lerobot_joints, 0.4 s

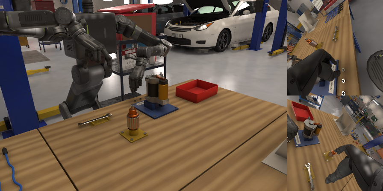R joints 126 73 -114 126 -91 58 -156, 401 -246 1082, 0 0 -100, 86 50 0, 94, tips 15 -8 124, 24 101 126, 7 102 125, -10 40 66, -21 39 59. L joints 51 42 -73 124 56 -60 6, 326 36 873, 0 0 -100, -33 94 0, 11, tips 15 -29 124, 15 -66 126, 7 -43 74, -10 -40 66, -21 -39 60. Torso joints 323. Base. Camera 1147 -740 1312, -64 66 -39, 72 69 -2
{"right_j1.pos": 125.8, "right_j2.pos": 73.3, "right_j3.pos": -113.7, "right_j4.pos": 125.7, "right_j5.pos": -90.9, "right_j6.pos": 58.0, "right_j7.pos": -155.8, "right_grip.pos": 98, "right_thumb_x.pos": 14.9, "right_thumb_y.pos": -7.9, "right_thumb_z.pos": 124.2, "right_index_x.pos": 23.6, "right_index_y.pos": 101.4, "right_index_z.pos": 125.5, "right_middle_x.pos": 6.7, "right_middle_y.pos": 101.7, "right_middle_z.pos": 125.3, "right_ring_x.pos": -10.2, "right_ring_y.pos": 40.5, "right_ring_z.pos": 66.1, "right_little_x.pos": -21.4, "right_little_y.pos": 38.7, "right_little_z.pos": 59.3, "left_j1.pos": 51.3, "left_j2.pos": 42.2, "left_j3.pos": -73.1, "left_j4.pos": 124.5, "left_j5.pos": 55.9, "left_j6.pos": -59.6, "left_j7.pos": 6.4, "left_grip.pos": 11, "left_thumb_x.pos": 15.3, "left_thumb_y.pos": -29.1, "left_thumb_z.pos": 124.4, "left_index_x.pos": 14.7, "left_index_y.pos": -66.0, "left_index_z.pos": 125.9, "left_middle_x.pos": 6.6, "left_middle_y.pos": -43.4, "left_middle_z.pos": 73.7, "left_ring_x.pos": -9.7, "left_ring_y.pos": -40.3, "left_ring_z.pos": 66.1, "left_little_x.pos": -21.4, "left_little_y.pos": -38.8, "left_little_z.pos": 59.8, "t1.pos": 323.5, "forward.pos": 0.0, "left.pos": 0.0, "turn_left.pos": 0.0}

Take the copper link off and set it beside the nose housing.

{"right_j1.pos": 125.8, "right_j2.pos": 73.3, "right_j3.pos": -113.7, "right_j4.pos": 125.7, "right_j5.pos": -90.9, "right_j6.pos": 58.0, "right_j7.pos": -155.8, "right_grip.pos": 98, "right_thumb_x.pos": 14.9, "right_thumb_y.pos": -7.9, "right_thumb_z.pos": 124.3, "right_index_x.pos": 23.6, "right_index_y.pos": 101.6, "right_index_z.pos": 125.5, "right_middle_x.pos": 6.7, "right_middle_y.pos": 101.9, "right_middle_z.pos": 125.3, "right_ring_x.pos": -10.3, "right_ring_y.pos": 40.5, "right_ring_z.pos": 66.3, "right_little_x.pos": -21.1, "right_little_y.pos": 38.7, "right_little_z.pos": 59.3, "left_j1.pos": 65.7, "left_j2.pos": 40.8, "left_j3.pos": -65.9, "left_j4.pos": 125.6, "left_j5.pos": 79.3, "left_j6.pos": -69.6, "left_j7.pos": -1.9, "left_grip.pos": 11, "left_thumb_x.pos": 15.4, "left_thumb_y.pos": -28.9, "left_thumb_z.pos": 124.5, "left_index_x.pos": 14.7, "left_index_y.pos": -65.3, "left_index_z.pos": 125.1, "left_middle_x.pos": 6.6, "left_middle_y.pos": -43.4, "left_middle_z.pos": 73.8, "left_ring_x.pos": -9.7, "left_ring_y.pos": -40.3, "left_ring_z.pos": 66.2, "left_little_x.pos": -21.2, "left_little_y.pos": -38.8, "left_little_z.pos": 59.9, "t1.pos": 323.5, "forward.pos": -0.2, "left.pos": 0.0, "turn_left.pos": 0.0}
